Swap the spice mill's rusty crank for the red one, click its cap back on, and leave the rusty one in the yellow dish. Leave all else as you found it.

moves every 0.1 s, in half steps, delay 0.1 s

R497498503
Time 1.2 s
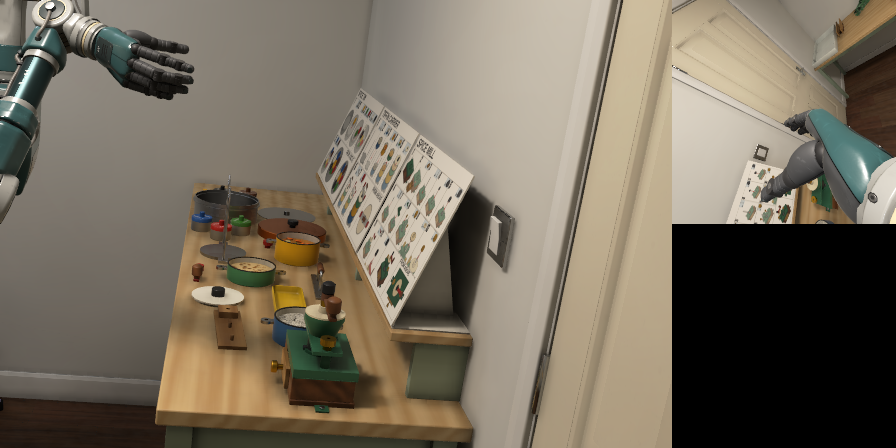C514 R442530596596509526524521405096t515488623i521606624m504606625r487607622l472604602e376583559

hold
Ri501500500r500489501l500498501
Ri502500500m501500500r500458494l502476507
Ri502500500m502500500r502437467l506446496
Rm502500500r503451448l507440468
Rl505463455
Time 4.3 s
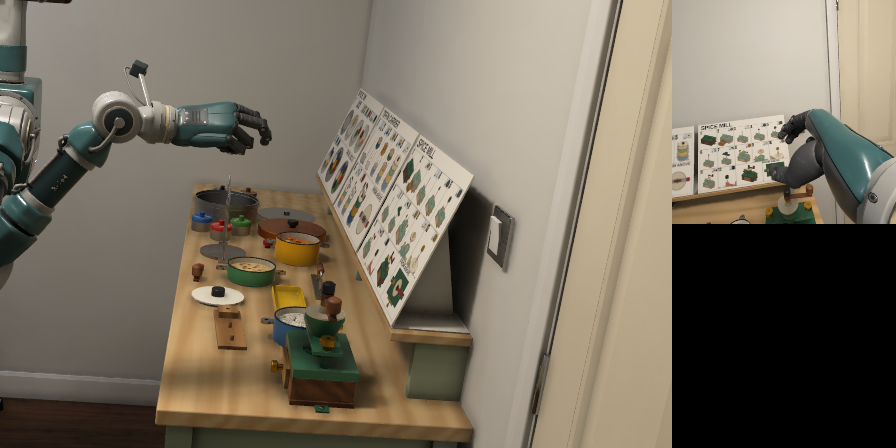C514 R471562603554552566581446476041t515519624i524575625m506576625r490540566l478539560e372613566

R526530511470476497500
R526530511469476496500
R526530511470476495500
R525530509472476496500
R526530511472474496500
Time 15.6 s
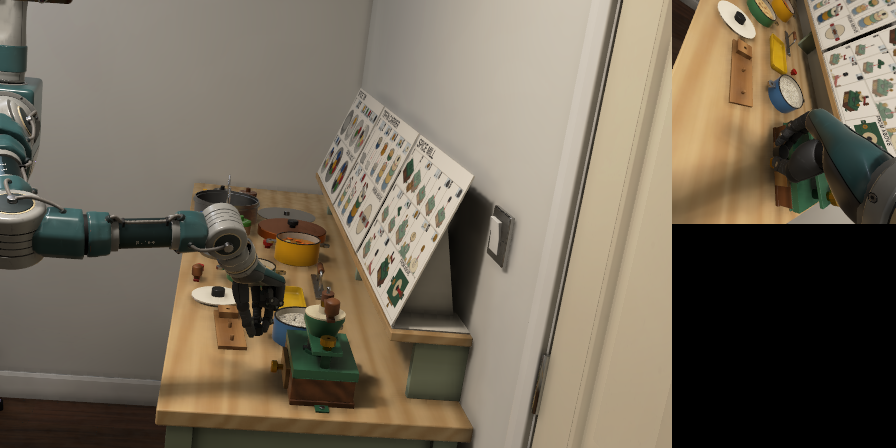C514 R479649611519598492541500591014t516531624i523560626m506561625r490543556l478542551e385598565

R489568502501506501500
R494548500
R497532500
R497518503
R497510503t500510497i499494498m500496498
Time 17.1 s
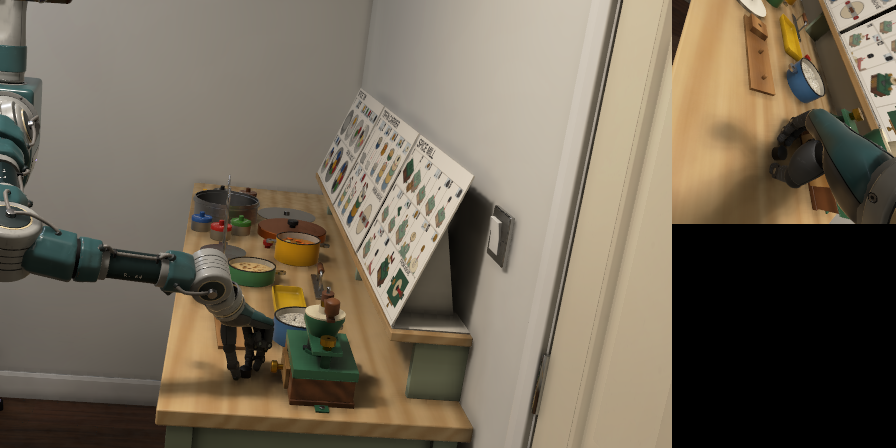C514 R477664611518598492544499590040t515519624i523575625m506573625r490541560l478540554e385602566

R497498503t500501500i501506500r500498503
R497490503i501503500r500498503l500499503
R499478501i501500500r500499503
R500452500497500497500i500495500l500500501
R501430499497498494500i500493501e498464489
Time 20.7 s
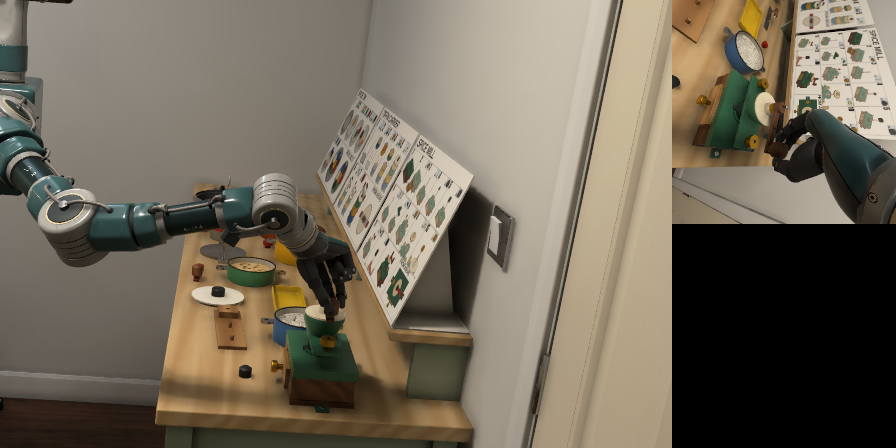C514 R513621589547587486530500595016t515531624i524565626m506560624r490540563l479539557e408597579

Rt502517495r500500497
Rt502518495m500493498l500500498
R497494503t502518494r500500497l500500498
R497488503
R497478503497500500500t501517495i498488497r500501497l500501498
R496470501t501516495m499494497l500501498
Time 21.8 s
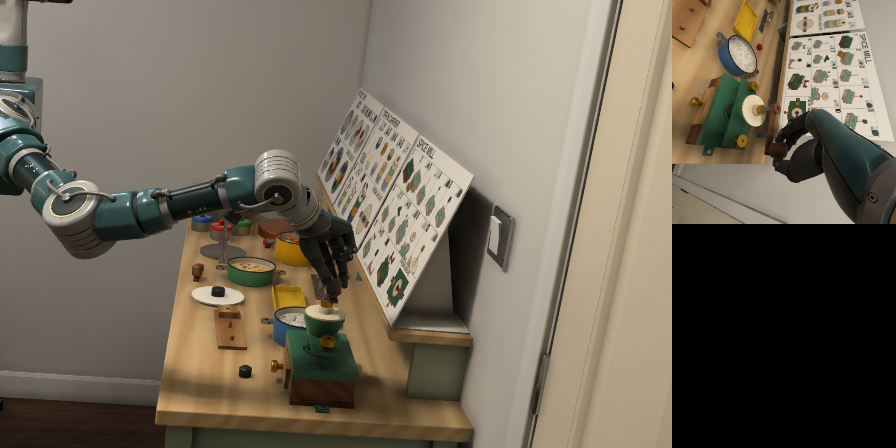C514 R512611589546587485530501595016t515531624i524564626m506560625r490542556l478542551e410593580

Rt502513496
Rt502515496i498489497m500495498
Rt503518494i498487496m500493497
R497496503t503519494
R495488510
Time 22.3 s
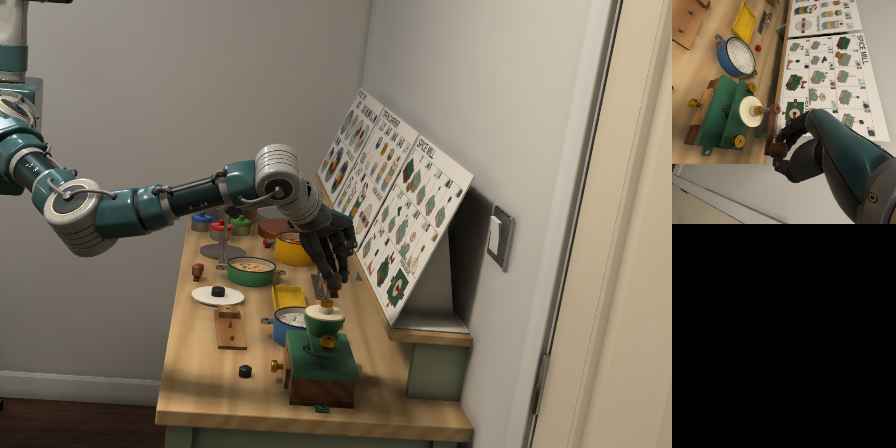C514 R512610589546587485530501595016t515531624i524564626m506560625r490543556l478542551e410593580

R492478521t503518494
R488470546499500501500
R485472572e501498501
R481488594500500503500e499506501
R478508602
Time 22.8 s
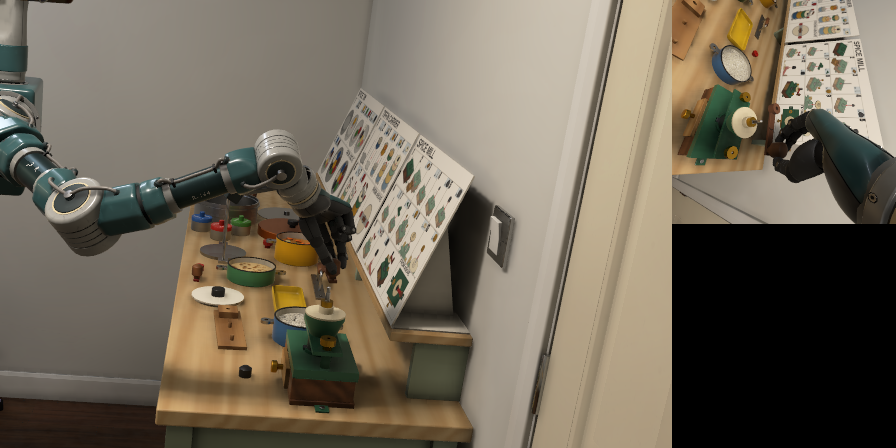C514 R510604600546587484530502595015t515531624i524564626m507560625r490543556l478542551e410593580

R479524607
R481532605500500503500
R479538604
R479540604501498501500
R478542602501498501500
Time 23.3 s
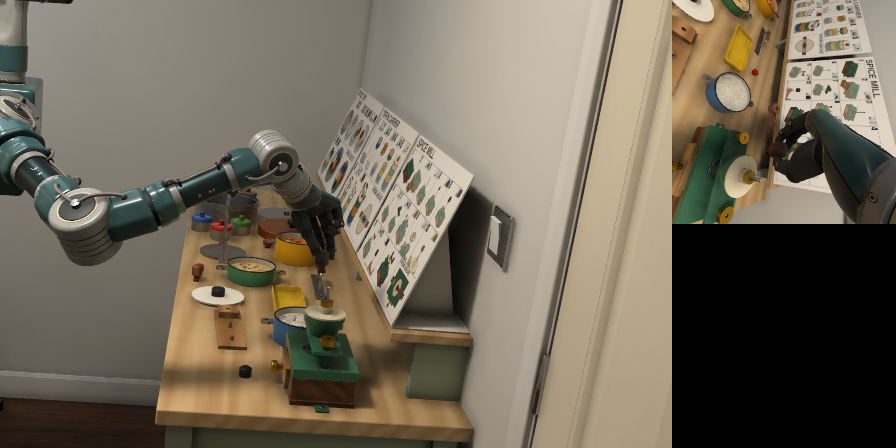C514 R506612627544588484530503595015t515531624i524564626m507560625r490543556l478542551e411599583

R479544601503500503500
R481546600t503517495m499494498
R481546600500500503500
R481548600
R481548600500498503500
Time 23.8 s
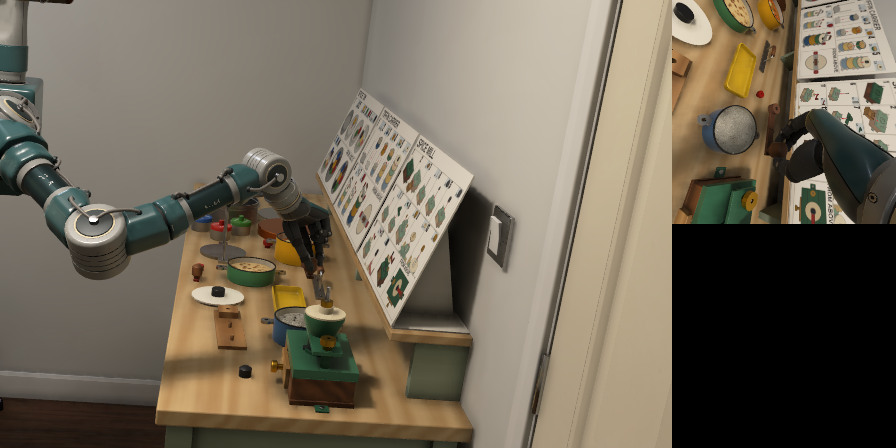C514 R501624653542590485530502595015t515532624i525564626m506559625r490543556l478542551e415607592

R479550598
R479550598501500501500t503515495m500496498
R479552598501500501500
R481552597m500497499
R482550593501500501500
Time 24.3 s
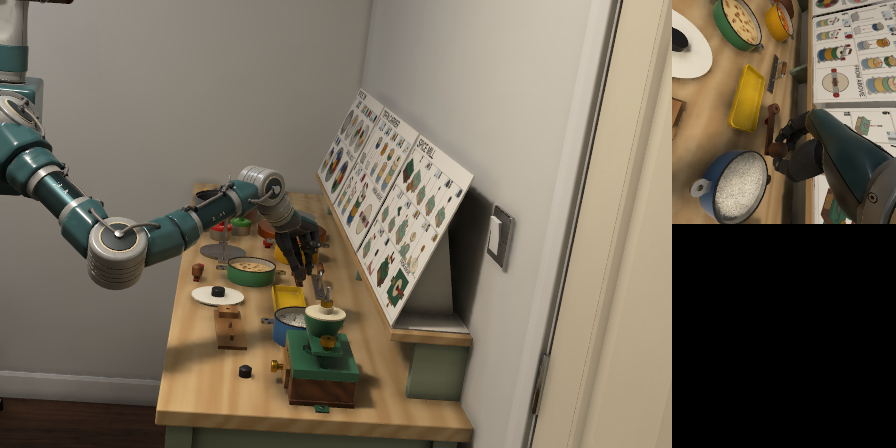C514 R496638679540591485529503596015t515531624i524564626m506559625r490543556l478542551e419616606

R481544586501500501500
R485532563
R489522541
R495510518500500500500
hold
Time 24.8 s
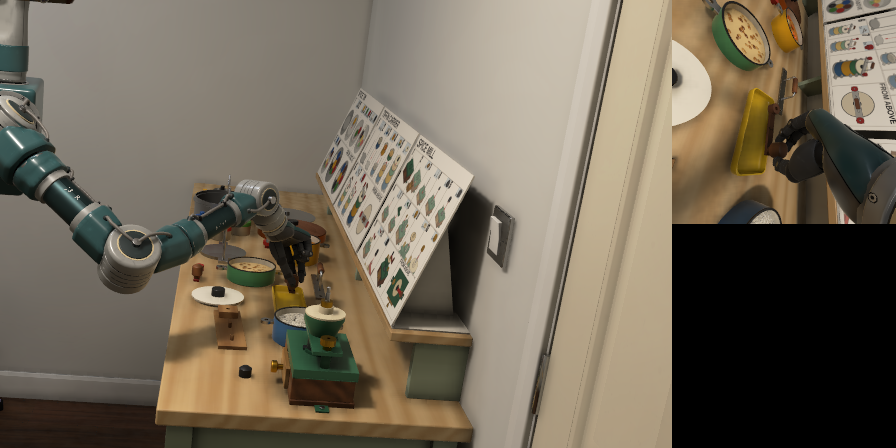C514 R493648695539591486529503596015t515532624i525564626m506559625r490543556l478542551e421621616

hold
R497498503
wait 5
R497498500
hold
R499498501
hold
hold
R497508503t504514496
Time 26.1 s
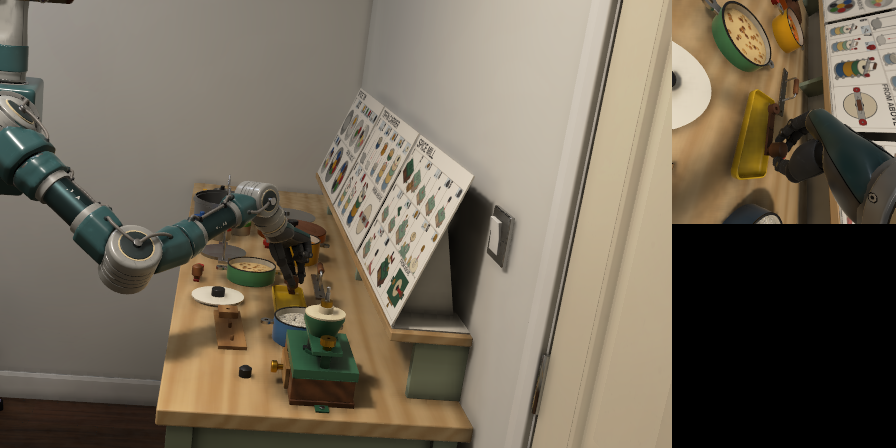C514 R493648696539591486529503596015t515532624i525564626m506559625r490543556l478542551e421620616

R498518504503502500500
R500532506504504502500
R503538506504504502500
R501538504
R499534501
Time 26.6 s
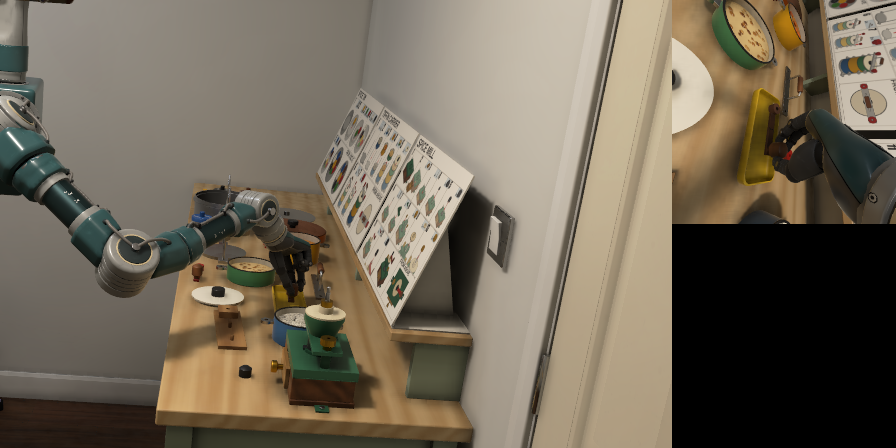C514 R494655696538592487531501595015t515531624i525564626m506559625r490543556l478542551e419624617

R497522503
R497514503t502511497i498490497m500498499
Rt501504499i499497499m500499500
Rt500499500i500501500m500501500
Ri500502500m500502500
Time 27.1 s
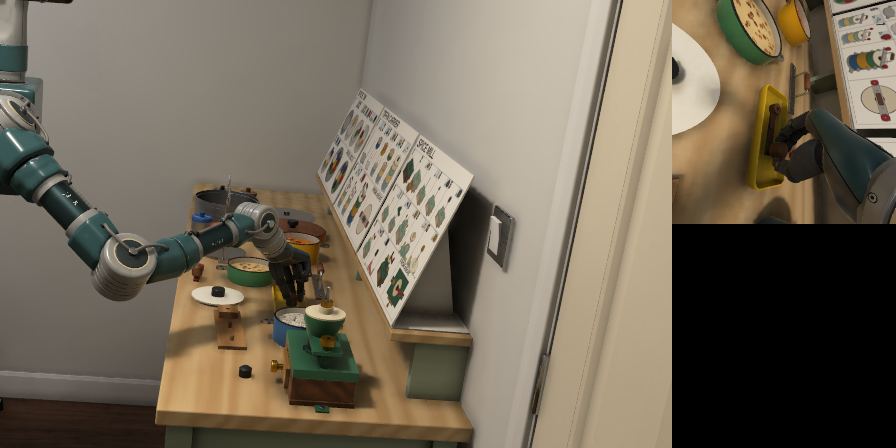C514 R494659697538592487531500595016t515530624i524565626m506559625r490543556l478542551e418625617

R497502500t501499500i500502500m500503500
Rt501498500i500502500m500503500
Rt501494500i500505500m500507500r500499501l500499501
Rt500494500m500509500r500499502
Rr500498506l501498505
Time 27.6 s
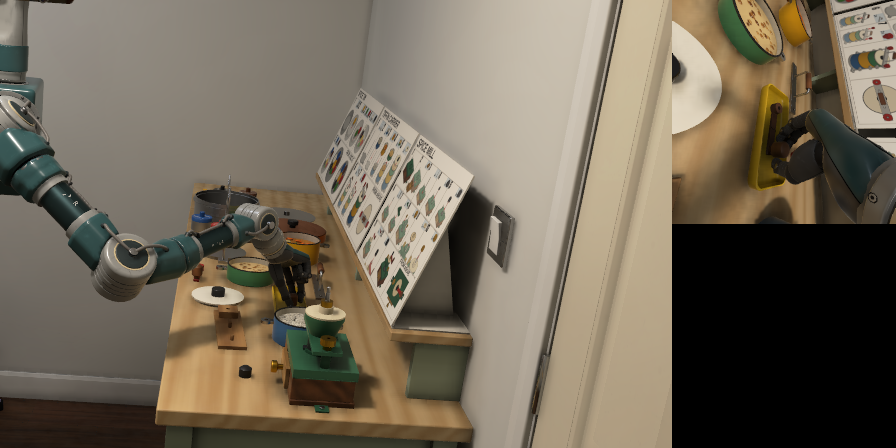C514 R494659696538592487531500595027t516526624i524570626m506565625r490543556l478541551e418625617

Ri499500499m501504500r500499504l501499503
R497496503r500499507l501499506
R497490503r500499505
R497478503r500499503l500499504
R491460503501502501500r500500502
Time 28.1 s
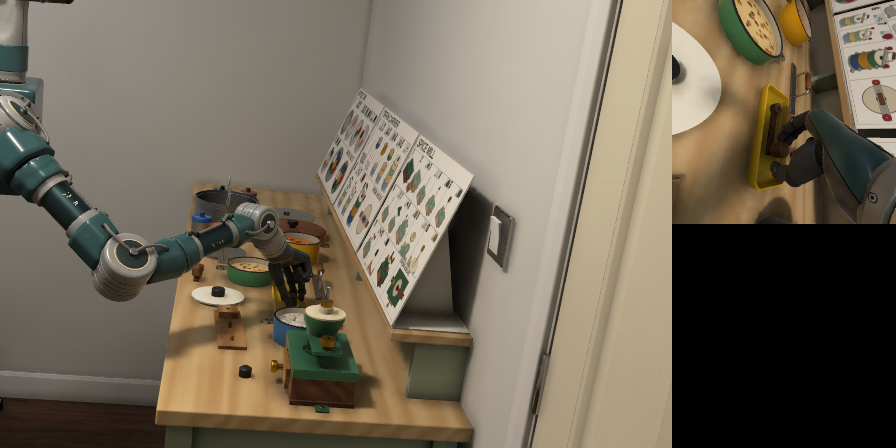C514 R494658697538592487531501595033t515523624i523571625m507571625r490540565l479539558e418624617

R479444506503506503500t500496500i500504500m500503500r500500501
R457436518505512506500i500505500m500504500
R436440534508516509500e507494507
R422452551508520512500t500498500
R414464563508522512500
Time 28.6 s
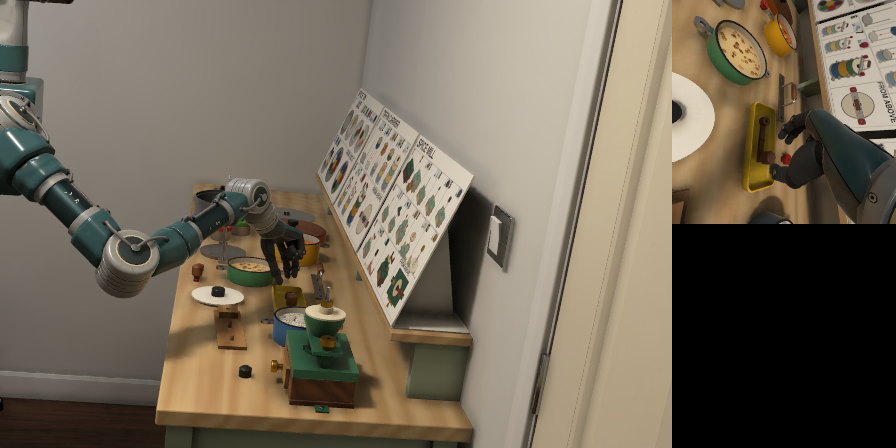C514 R484644701532594489540498592041t515519624i523575625m507575625r490540566l478539560e420623618

R412476573509524513500
R412484576509524513500
R414490577508524514500
R415494579507524513500
R418500582508524512500
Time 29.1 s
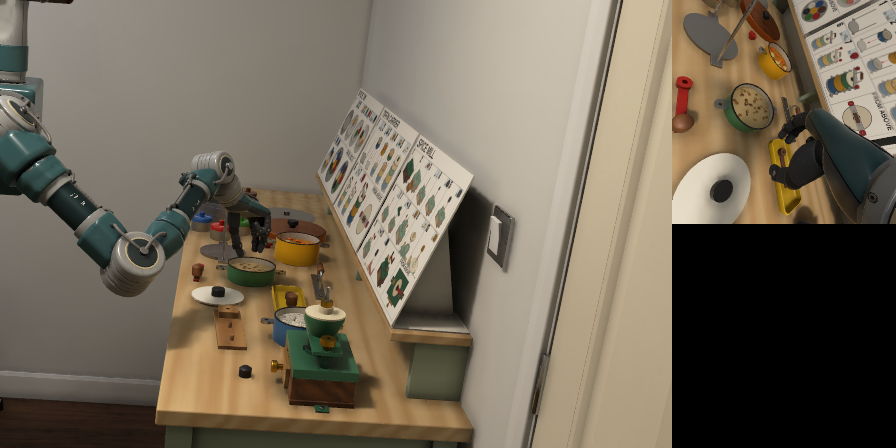C514 R461639720518598491559496581042t515518624i523576625m507575625r490540566l478539560e419629635

R418508582509522513500
R419516580509522513500
R421524579508524512500
R429536574508522512500
R440546564508520512500
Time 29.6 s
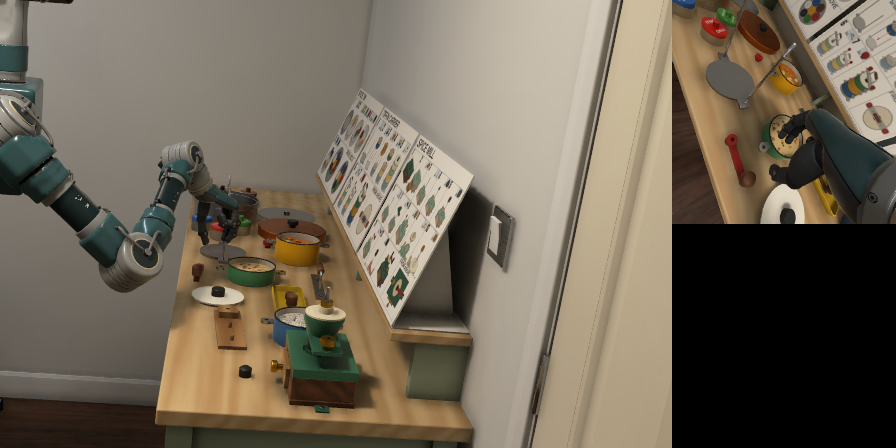C514 R440643741506600496575498566042t515518624i523576625m507575625r490540566l478539560e411635655

R459542544507516507500
R475532523504510504500
R488518508
R496508501501502501500
hold
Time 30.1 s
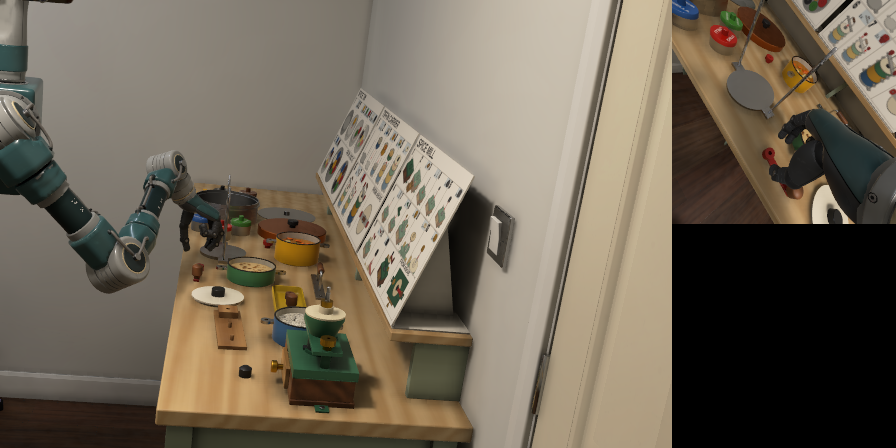C514 R432651749500600500581500558042t515518624i523576625m507575625r490540566l478539560e406639660

hold
hold
R500506503
R503516503
R504530504499500499500
R507540505499502499500
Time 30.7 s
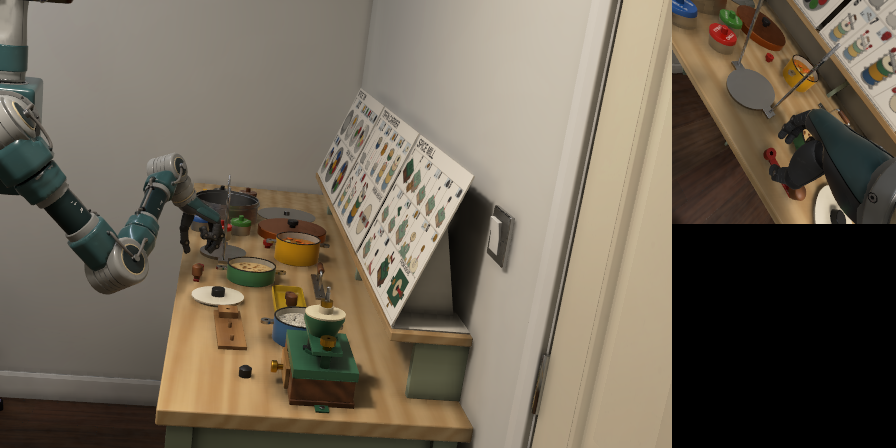C514 R433654749500600501581500558042t515518624i523576625m507575625r490540566l478539560e405640659

R506540503
R503534503e497504491
R500524500
R499514501t500503500i500498500m500497500
R497508500t500508500i500492500m500492500
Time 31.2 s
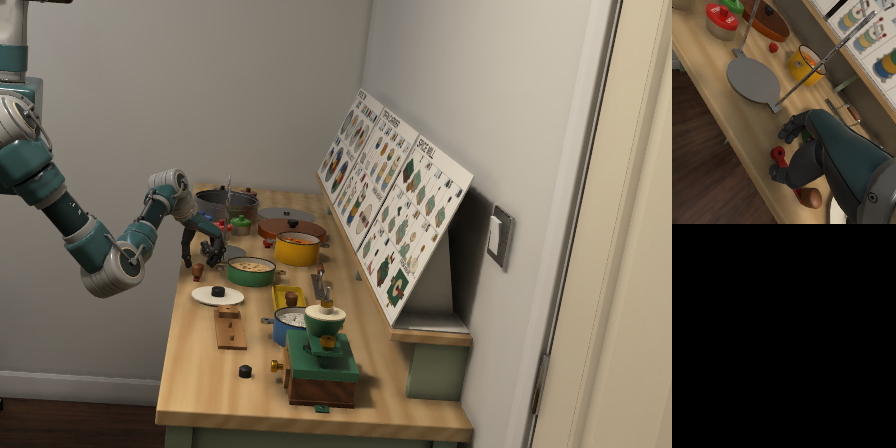C514 R434662750500600500582500557042t515518624i523576625m507575625r490540566l478539560e404641658

Rt500512500i500489500m500488500
Rt500511500i500489500m500488500
R499500501t500508500i500496500m500495500
Rt500503500i500496500m500496500
Rt500503499i500498500m500496499
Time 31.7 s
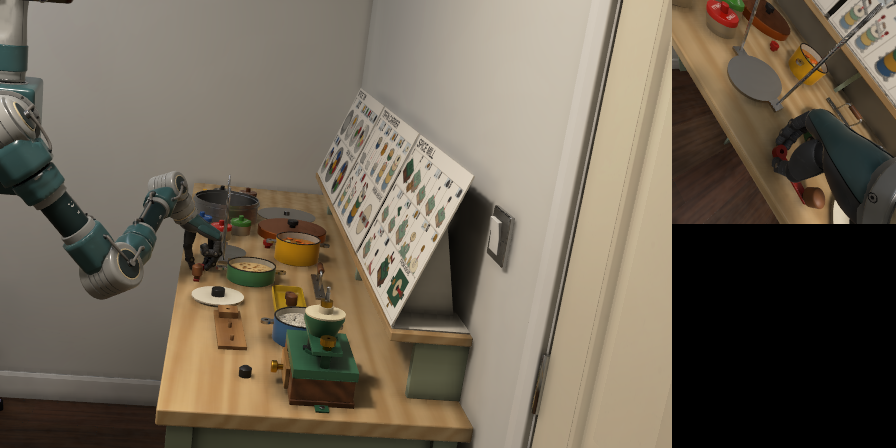C514 R434663750500600500582500557018t515530625i524564625m507563626r490540566l478539560e403642657

Rt501514495i499493498m499491496r500500497l501501498
Rt502524491i498489496m499487494
R497498500t502521492i499491497m499489495r500500497l501500497
R497490500t501518494r500500497l500500497
R497478500t501513496i499494498m500491497r500500497
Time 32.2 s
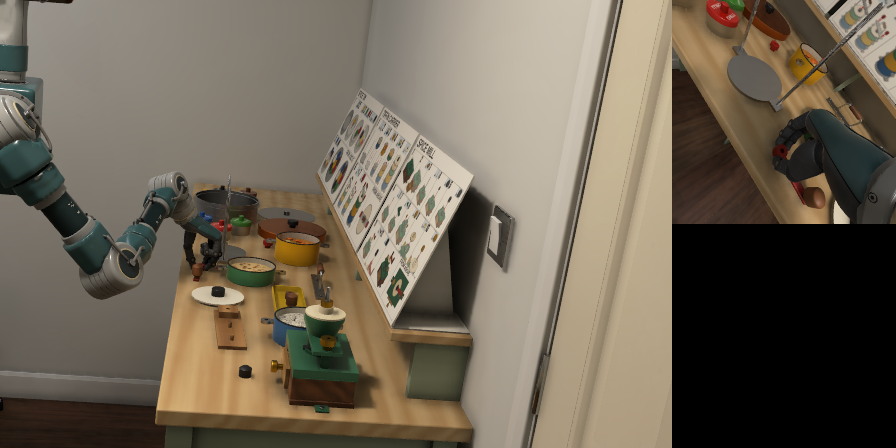C514 R434663750500600500582500557013t516533623i524561625m506561625r490540563l479539557e404642657

R496456498r500500497l500500498
R495434494t500512497m500492497r500500497l501501498
R494416484497500500500t500512497i499495499l501501498
R497404473r500501497l500501498e544460503
R504402458497498500500t501514495l500500498e569438477
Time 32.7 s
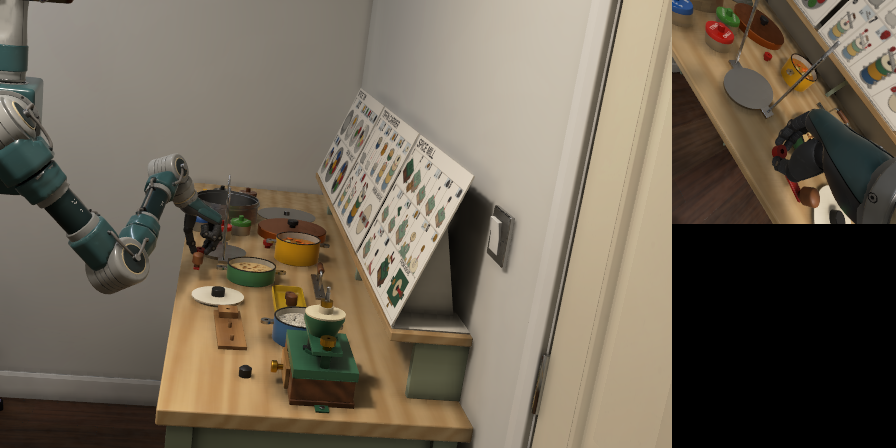C514 R433648748500600500582500557014t515531624i524561625m506561626r490540559l479540553e409636660

R515408443i499494498l500501498e584420455
R525418430497500500500t501513496r499501499l500501499e582414435
R531428422e574408421
R537436416496500501500e556420413
R543444414m500492496r500502499e531446416
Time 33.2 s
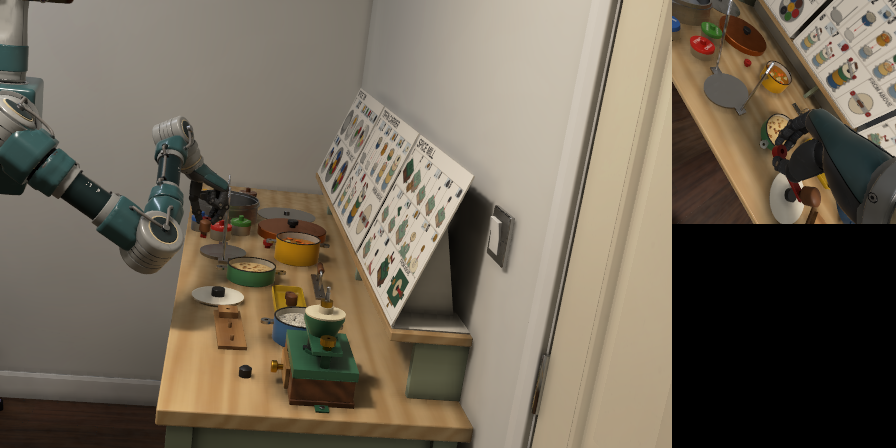C514 R439627731501600498582500558014t515531624i524561625m506561626r490542556l478542551e428616643

R546452411
R550458410497498500500
R550464410
R552468409497500500500t501514496
R552472409497500500500
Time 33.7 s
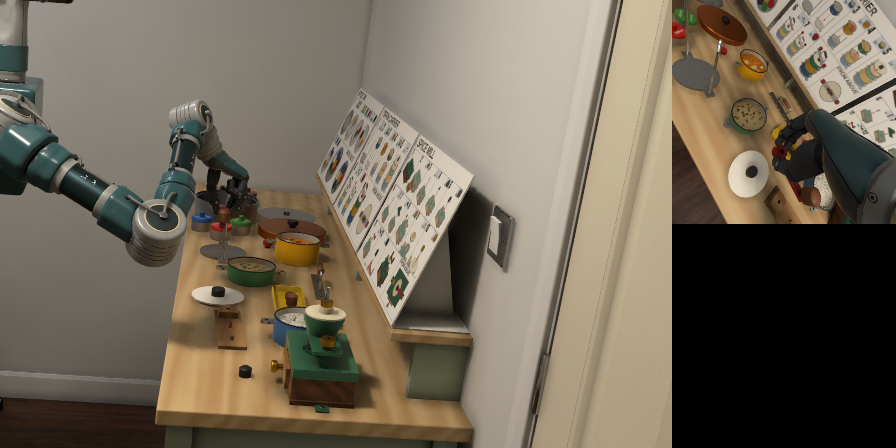C514 R453616707501600496581502558014t515531624i524561625m506560625r490543556l478542551e429609622

R553474407496500501500
R553478407
R553482407497500500500
R556484407
R556486407496498498500
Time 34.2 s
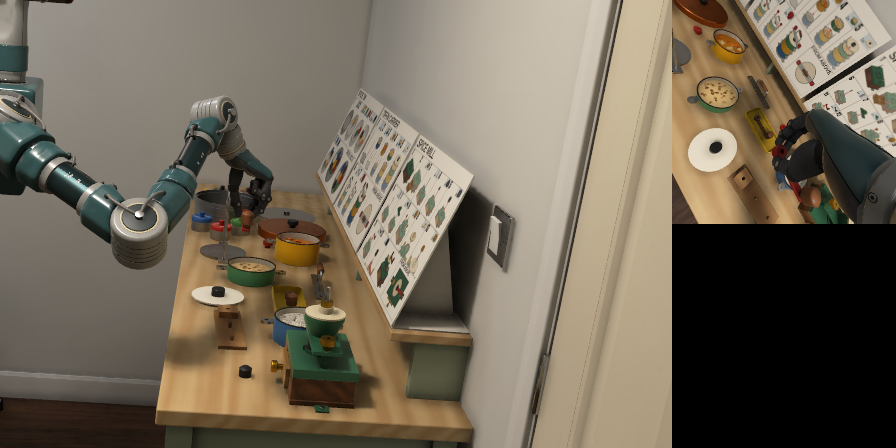C514 R467610682500600494581504558014t515531624i524561625m506560625r490543556l478542551e424605604

R554488406
R553490407
R554492406499500499500
R556494407497500500500
R556496407497500500500
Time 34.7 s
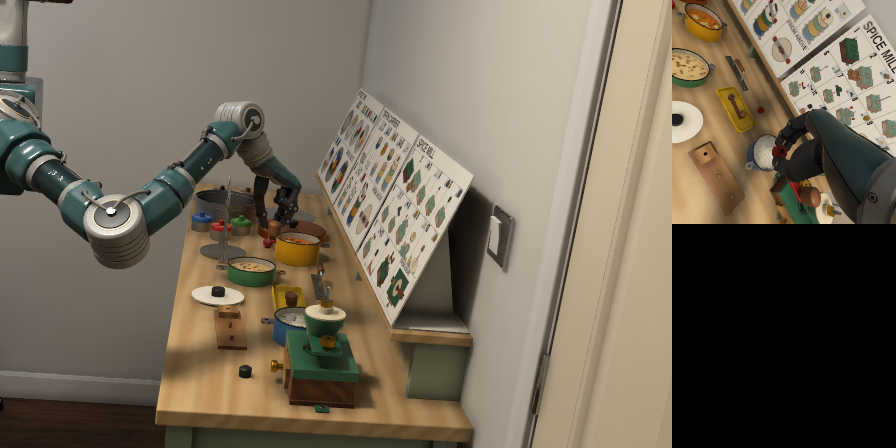C514 R483608657500600492580504559014t515531624i524561625m506560625r490543556l478542551e418601592

R554498409496500498500
R553500407
R553502407
R554502406499498499500
R553506407496498498500
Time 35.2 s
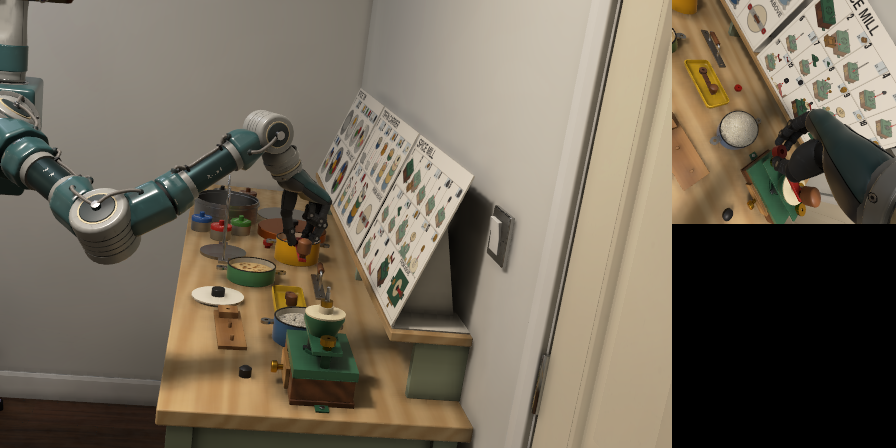C514 R498608633500600490580505559014t515531624i524561625m506560625r490543556l478542551e416597588

R550508410
R544508418
R531506439
R520504463
R508500485
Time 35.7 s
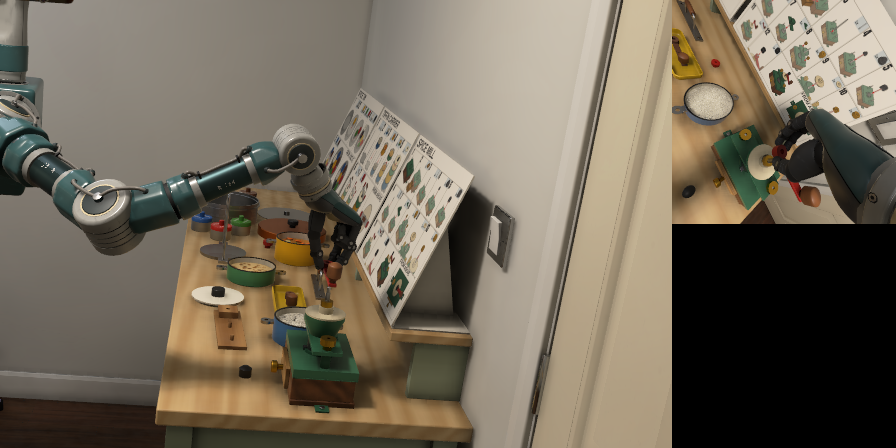C514 R510611612500599489580506560014t515531624i524561625m506560625r490543556l478542551e418593589

R500498497497500500500
hold
hold
hold
R496506501499502496500
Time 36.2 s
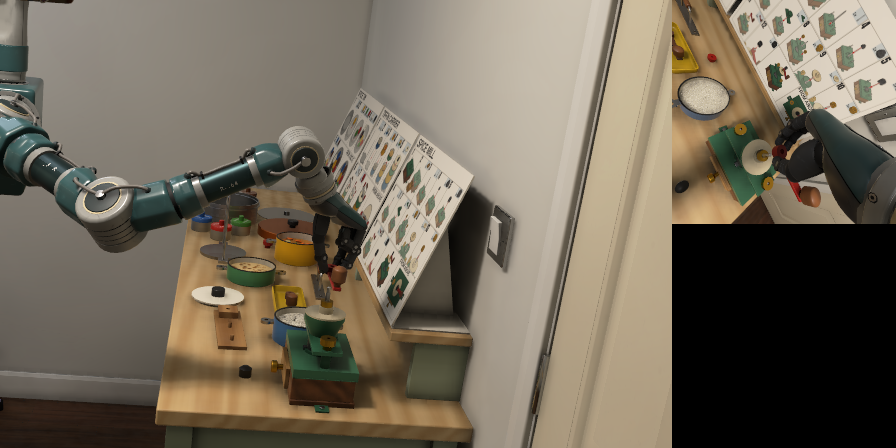C514 R511611610500599488580507560014t515531624i524561625m506560625r490543556l478542551e419593589

R494516500497504491500
R494522497499504490500
R494524497499504490500
R496524498
R497524503
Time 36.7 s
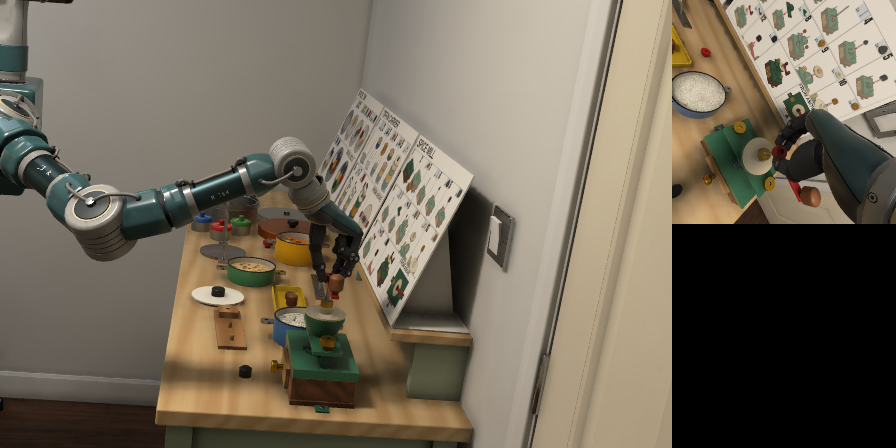C514 R510616610507599487582502558014t516531624i524561625m506560625r490543556l478542551e414597585

R497524503
R497528503
R497522503
R497516503
R497506503
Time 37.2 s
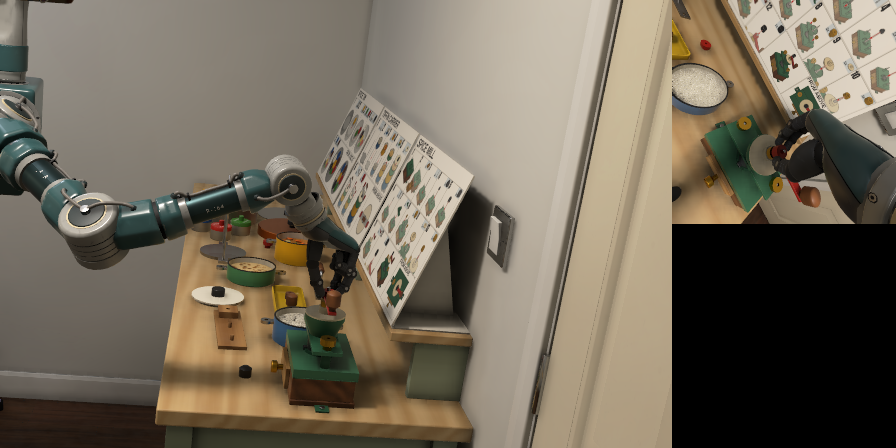C514 R510623610507599487582502557014t515531624i524561625m506560625r490543556l478542551e413600585

hold
hold
Rt500511497i499496499m500494497
R497498500t500504499i499499500m500498499
Rt500499500i500501500m500501500
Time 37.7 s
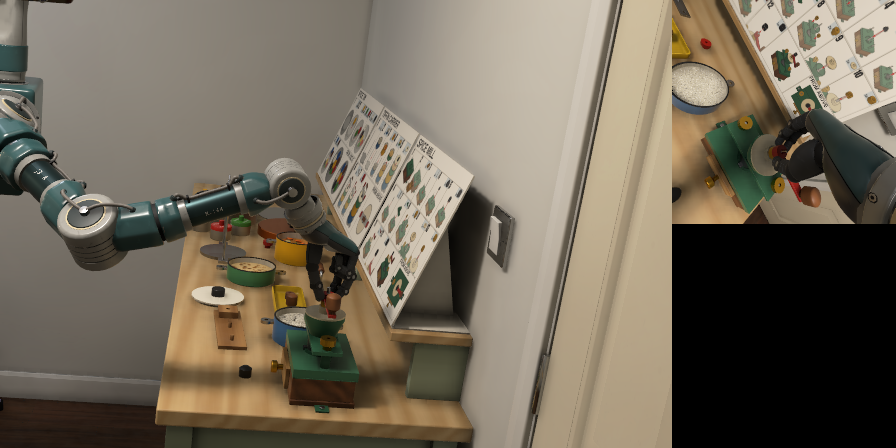C514 R510623610507599487582502557015t515531624i524561625m507561625r490543556l478542551e413600585

Rt500499500i500501500m500501500
Rt500498500i500502500m500502500
Rt500498500i500502500m500502500
R497490503t500495500i500506500m500507500r500499501l500499501
R494480503t500490500i500511500m500512500r500499502l500499504
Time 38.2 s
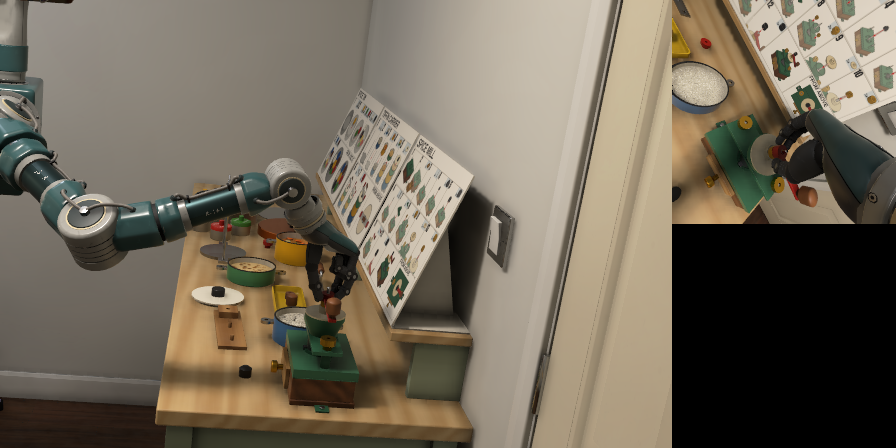C514 R510623610507599487582502557023t515527624i524565625m507565625r490543556l478541551e413600585

R489464502t500491500i500510500m500511500r500498506l500499503
R480454499499498499500i500507500r500499504l501499506
R459462500497492497500r500499507
R441484501496488496500r500499505l501499504
R429524500496486496500r500499503
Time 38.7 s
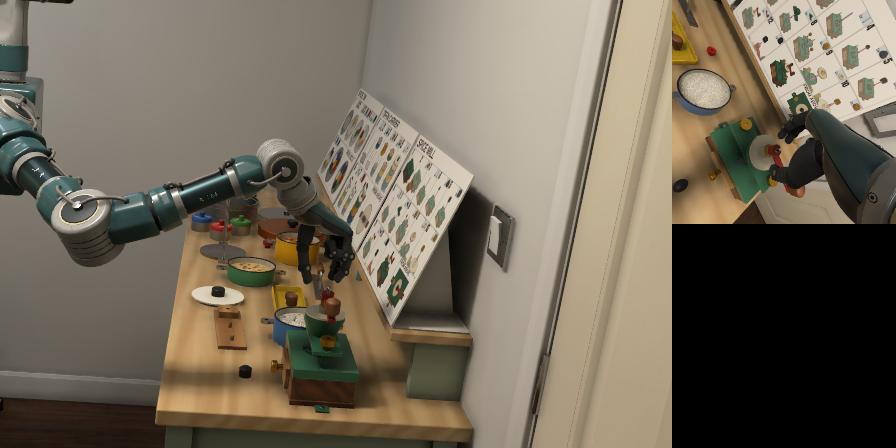C514 R503615609510598485579501561042t515518624i524576625m507576626r490540565l479539559e408598580

R428556502496484496500r500500501
R435580503496484496500r500500501
R443588506496484496500
R447594508495484494500e438492462
R449594507495484494500e443482465
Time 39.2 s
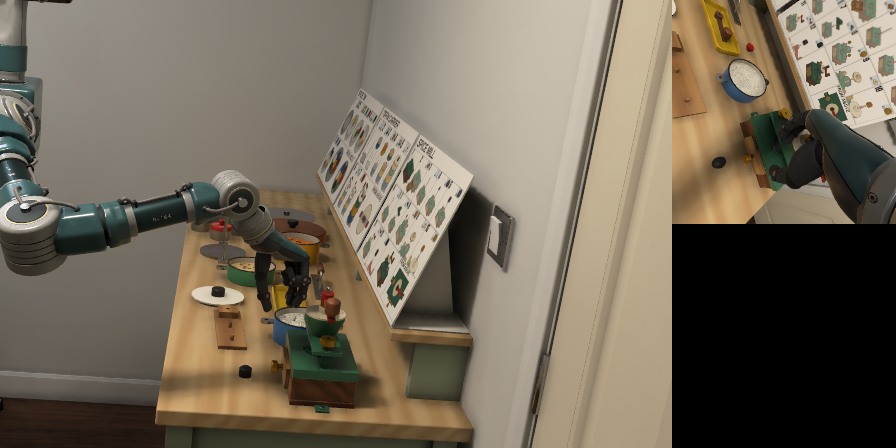C514 R488635610517597483570501572043t515518624i524576625m507576626r490540566l479539559e390599568

R449590504496484496500e452480471
R452580504497486494500e461484479
R463558504499490496500e474486486
R474536505499494499500
R486516502
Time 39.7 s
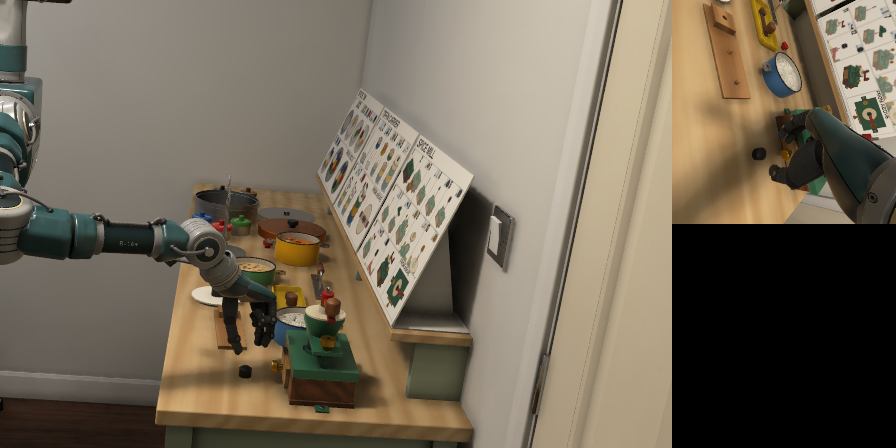C514 R478653610522596483562500579043t515518624i524576625m507576626r490540566l479539559e381594562

hold
hold
hold
R499510501499498499500
R499524501
R496540501
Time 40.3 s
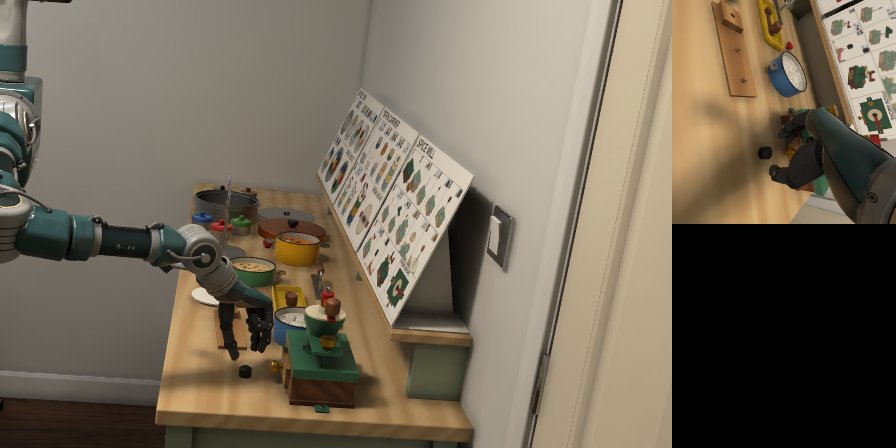C514 R477656611523596482561500579043t515518624i524576625m507576626r490540566l479539559e381595563

R496546501
R496538501
R497524503t500503500i500498500m500497500
R499510501t500508500i500492500m500491500
R496508501500500500500t500512500i500489501m500488500
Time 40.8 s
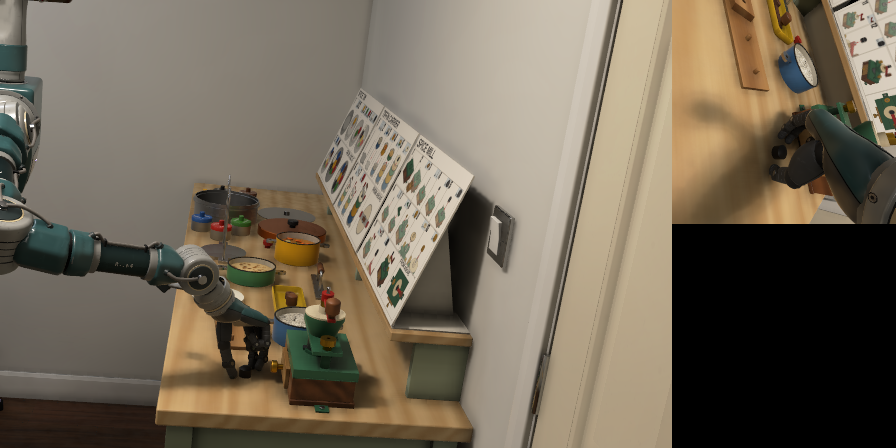C514 R477663611523596483561500580037t515521624i524574625m507572626r490540566l479539559e381599564

Rt500511500i500489500m500488500
Rt500509500i500488500m500494500
R494510497t500501500i500491499m500499499
Ri500498499m500497499
Rt500508497i499496498m499492497r500500499l500500499
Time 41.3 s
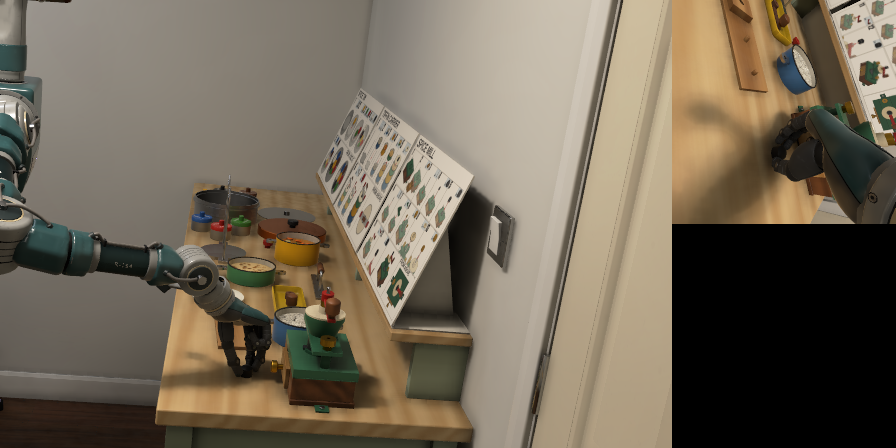C514 R477663611524596484561498579020t515529625i524565626m507564626r490540566l479539559e381599564

Rt501517494i498492497m499489496r500500497l500500497
Rt502525491i498488496m499487494
R494498500t502526490i499490497m499484493r500500497l501500497
R494486500t502526490i499490497r500500497l501501498
R497460500m500483492r500500497l501501498
